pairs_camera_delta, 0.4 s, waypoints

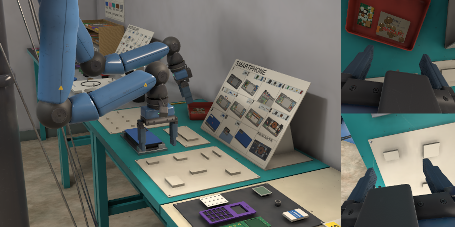R -40 95 1395, 0 95 30, 91 -13 39, 94. L 67 -68 1837, 29 90 34, 15 30 -94, 94. Base. Camera 585, 0 -95 -31

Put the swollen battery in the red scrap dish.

R: position x=+0 y=+0 z=+0 | L: position x=-88 y=-10 z=-48 rotation rx=-2.2 ry=-14.3 rz=+4.9 | base forward=+0 left=+0 turn_left=+0.0
